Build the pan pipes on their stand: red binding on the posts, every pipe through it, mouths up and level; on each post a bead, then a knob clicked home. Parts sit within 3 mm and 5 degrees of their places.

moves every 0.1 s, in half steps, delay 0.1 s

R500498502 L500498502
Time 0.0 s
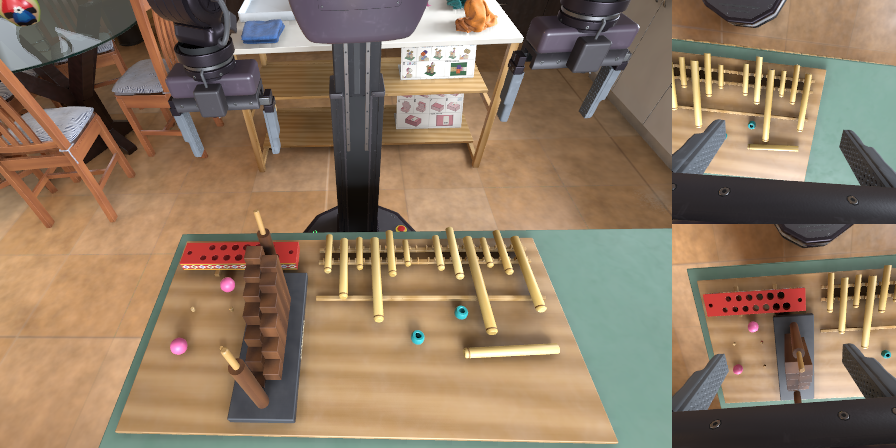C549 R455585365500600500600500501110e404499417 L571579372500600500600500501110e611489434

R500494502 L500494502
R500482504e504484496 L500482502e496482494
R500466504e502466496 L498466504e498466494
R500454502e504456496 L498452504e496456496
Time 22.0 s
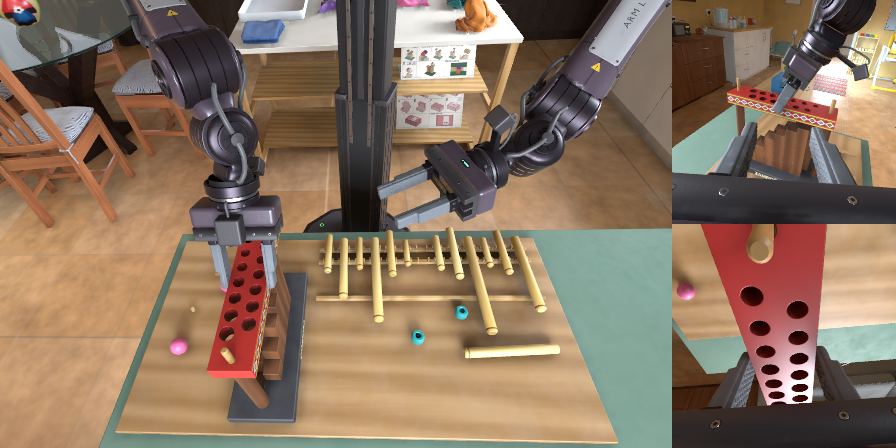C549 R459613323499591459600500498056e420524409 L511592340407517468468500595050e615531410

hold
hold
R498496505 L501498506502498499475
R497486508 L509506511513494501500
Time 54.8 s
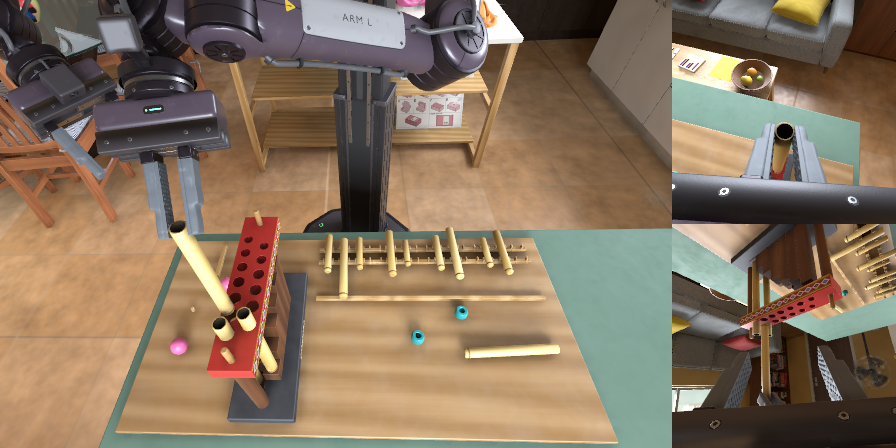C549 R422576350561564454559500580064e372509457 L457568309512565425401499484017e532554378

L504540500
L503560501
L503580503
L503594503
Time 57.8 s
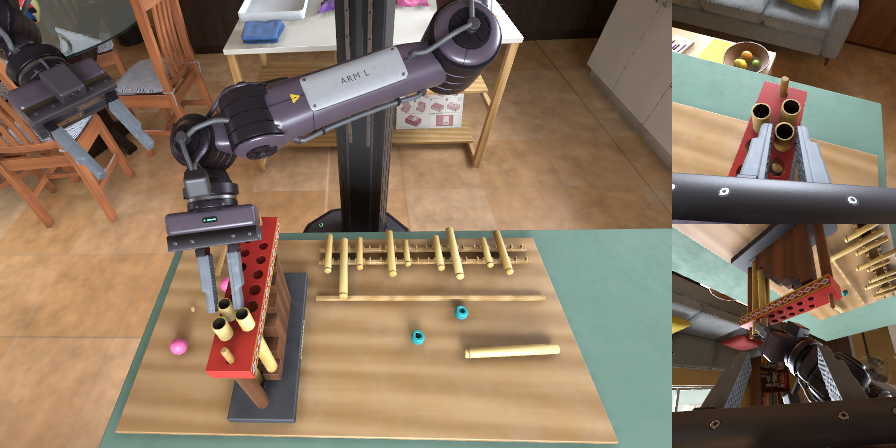C549 R422576350561564454559500580064e372509457 L457605309510564424401497484022e536555378

L503482507
L503470512
L501460517
L501460517
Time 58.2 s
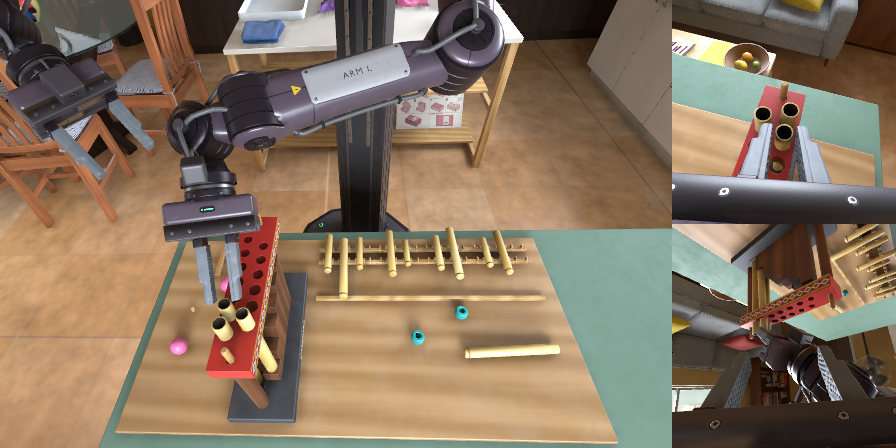C549 R422576350561564454559500580064e372509457 L457600311510564424401497484022e537555378

L501472513
L503484507
L502492504
hold
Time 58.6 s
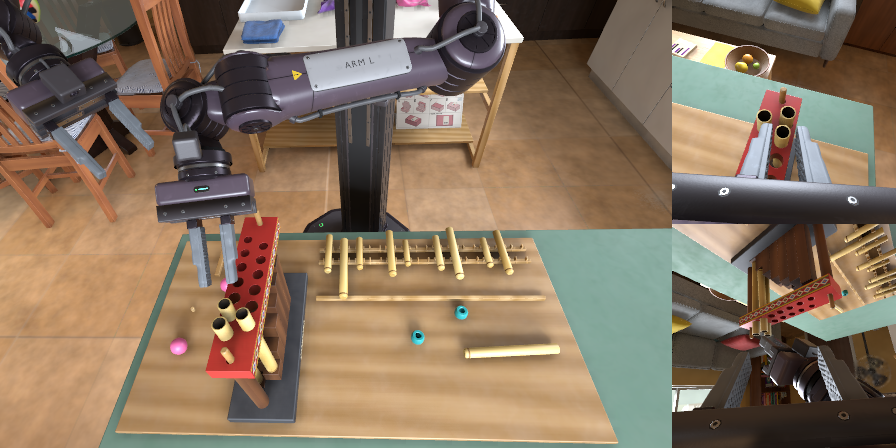C549 R422576350561564454559500580064e372509457 L456596313510564424401497484022e537556378

hold
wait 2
Le491490493
Le485480489
Le479474487
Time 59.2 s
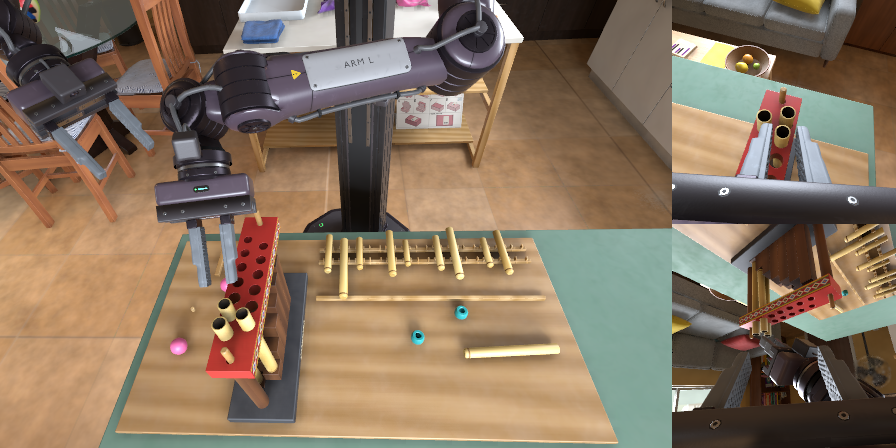C549 R422576350561564454559500580064e372509457 L456596312510564424401497484022e536554377

Le477472486
Le475468487
Le474464485
Le472460486
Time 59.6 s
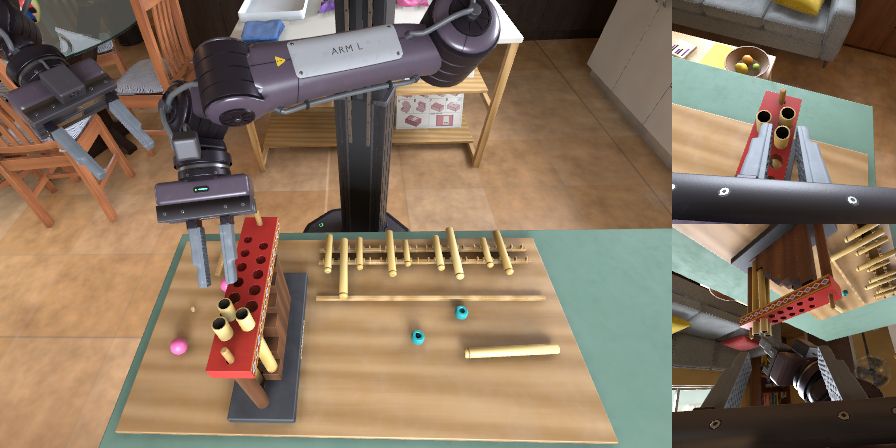C549 R422576350561564454559500580064e372509457 L456596312510564424401497484022e532548375

L503498503e471454484
Le470448485
Le470448487
Le471444488
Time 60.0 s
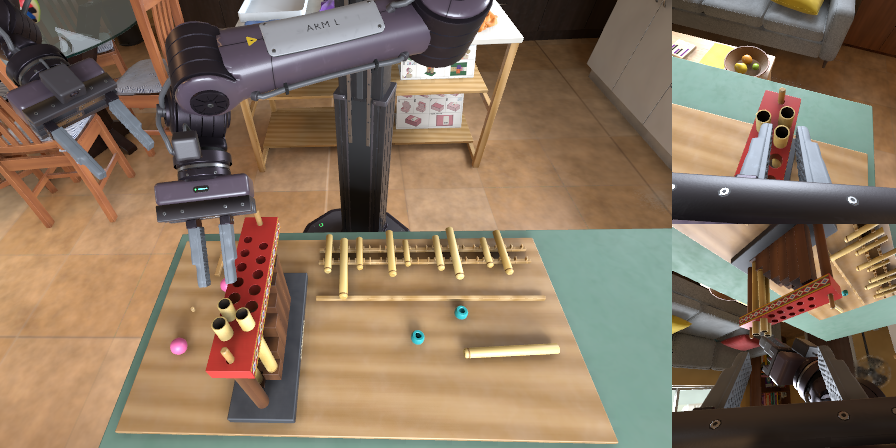C549 R422576350561564454559500580064e372509457 L456596312510564424401497484022e526538372

Le470442491
Le475458498
hold
hold
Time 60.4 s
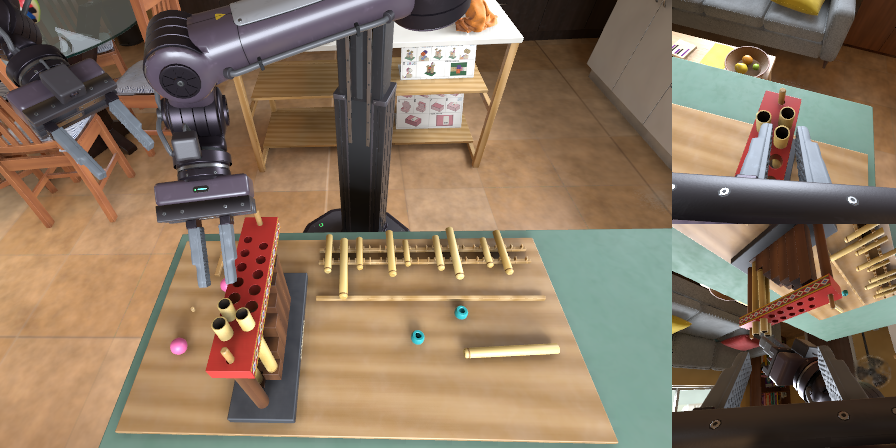C549 R422576350562564454559500580064e372509457 L456596312510564424401497484022e522529371

hold
L525506502504504498507
L549512503508510492500
L584520503517522484500
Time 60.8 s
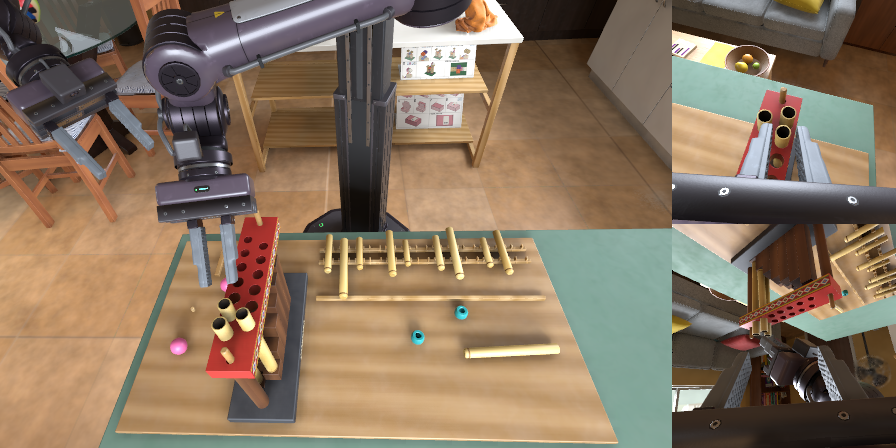C549 R421576350562564454559500580064e372509457 L459597312510565425401499486022e528529369

L611528505526534478500
L626532505528538475500
L628532504527540476500e622468496
L624534506526540480500
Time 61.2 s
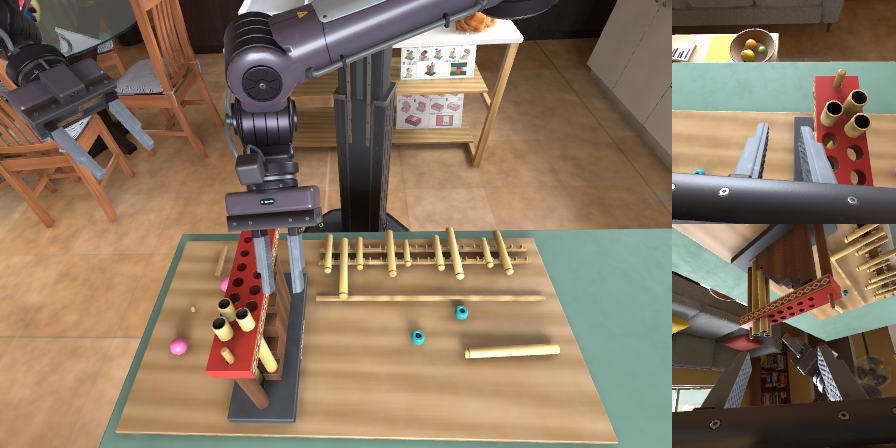C549 R422576350561564454559500580064e372509457 L483603313504577436402516513029e555524365

L622534506525540483500
L622534506523538483500
L624536506520538485500
L623538504519538488500
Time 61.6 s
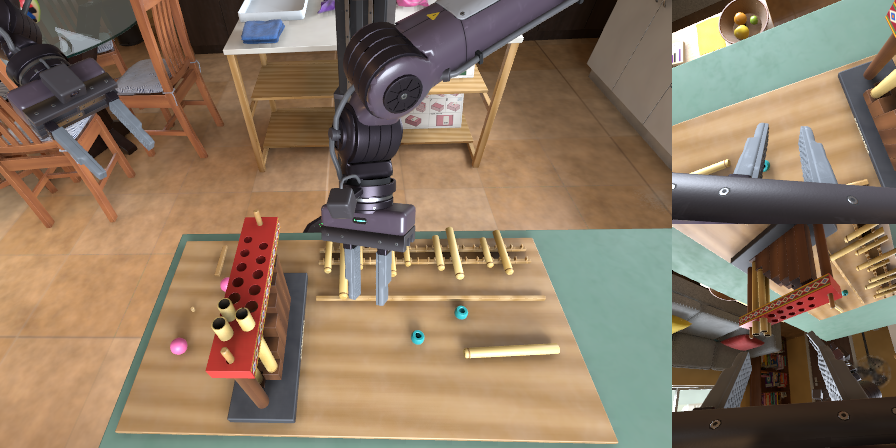C549 R422576350561564454559500580064e371510457 L510611314498587451413523544029e580520372

L625540503519538488500
L623540504519540490500
L622540505518542492500
L620544505517542493500e533498527
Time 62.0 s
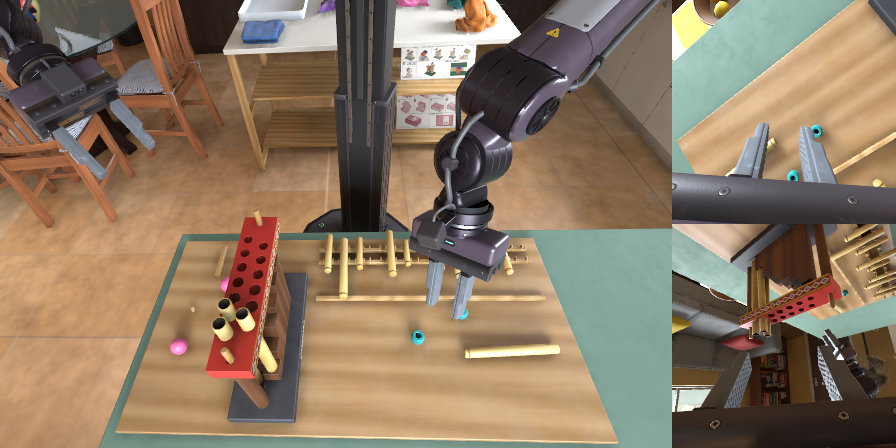C549 R422576350561564454559500580064e372510457 L534619314494593463429522567029e593519379

L620546505517544495500e517498514
L617548504518548497500
L613552506518550497500
L609562506519552498500
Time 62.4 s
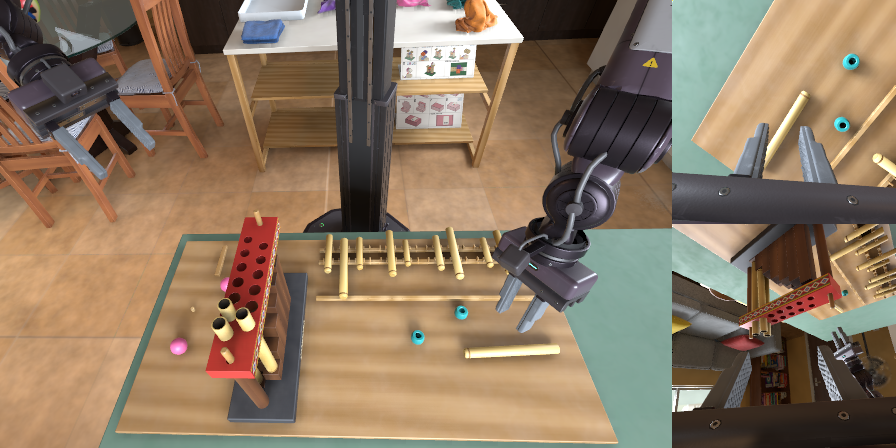C549 R422576350561564454559500580064e372509457 L561630315488597479457514589029e599519384

L601568507518552501500
L574566505512540503500
L546558502507524501500
L521542504503512501500
